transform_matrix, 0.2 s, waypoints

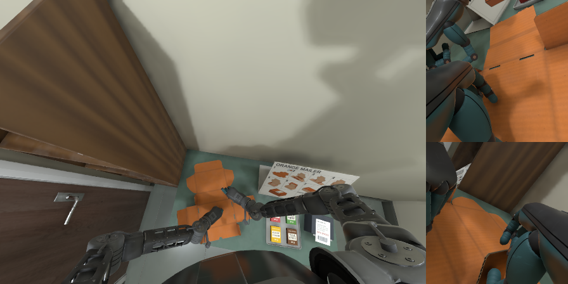R 221 -100 864, 28 25 -93, 71 60 37, 24, tips 16 20 106, 16 74 108, 6 43 74, -10 40 66. L 118 -7 837, 3 0 -100, -44 90 -1, 45, tips 13 -4 124, 15 -84 126, 6 -44 73, -10 -41 64. Base. Head -12 69. Camera 215 -12 1809, 35 -8 -93, -21 -98 0
right matrix: -0.647 0.709 0.282 0.221 0.763 0.598 0.245 -0.100 0.005 0.374 -0.928 0.864; gripper: 0.024; thumb: 0.016 0.020 0.106; index: 0.016 0.074 0.108; middle: 0.006 0.043 0.074; ring: -0.010 0.040 0.066
left matrix: -0.900 -0.436 0.030 0.118 -0.436 0.900 0.000 -0.007 -0.027 -0.013 -1.000 0.837; gripper: 0.045; thumb: 0.013 -0.004 0.124; index: 0.015 -0.084 0.126; middle: 0.006 -0.044 0.073; ring: -0.010 -0.041 0.064
base: 0.000 0.000 0.000
head: -0.211 1.201

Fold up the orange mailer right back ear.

right matrix: -0.647 0.696 0.313 0.220 0.763 0.587 0.270 -0.077 0.005 0.413 -0.911 0.840; index: 0.016 0.074 0.107; ring: -0.010 0.040 0.067
left matrix: -0.898 -0.440 0.033 0.119 -0.440 0.898 0.011 -0.002 -0.034 -0.004 -0.999 0.826; gripper: 0.051; thumb: 0.015 -0.002 0.124; index: 0.015 -0.092 0.125; middle: 0.006 -0.044 0.072
